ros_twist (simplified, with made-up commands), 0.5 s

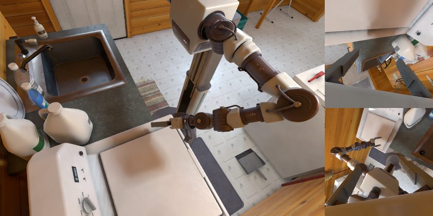R 314 32 1716, 4 43 -90, 64 -70 -30, 104. L 356 310 1094, 54 -54 -65, 80 9 59, 104. Camera 579 635 1834, -30 -46 -84, -90 43 9

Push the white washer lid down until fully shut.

finished: true
